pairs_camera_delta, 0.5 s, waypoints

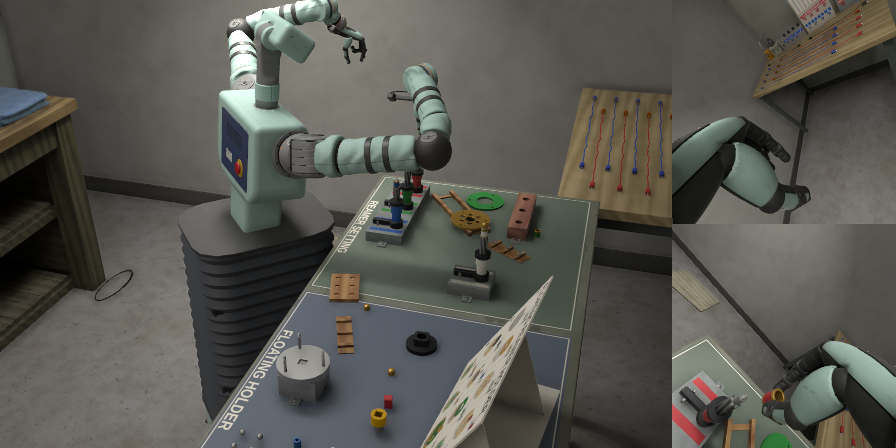R 241 -267 2155, 3 87 48, 30 -47 83, 4, tips 13 26 104, 13 50 105, 6 37 53. L 61 -529 2467, 3 87 49, -91 23 -35, 19, tips 13 -17 105, 13 -62 105, 5 -36 62. Base. Camera 1952, -3 -87 -49

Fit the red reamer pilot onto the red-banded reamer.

R: position x=-9 y=+14 z=+20 rotation rx=-0.1 ry=-1.3 rz=-0.6 grip=-4 thumb thumb_x=+1 thumb_y=+8 thumb_z=-2 index index_x=+1 index_y=-7 index_z=-2 middle middle_x=+0 middle_y=+0 middle_z=+0 | L: position x=+0 y=+0 z=+0 grip=-1 thumb thumb_x=+0 thumb_y=+0 thumb_z=+0 index index_x=+0 index_y=+0 index_z=+0 middle middle_x=+0 middle_y=+0 middle_z=+0 | base forward=+0 left=+0 turn_left=+0.0
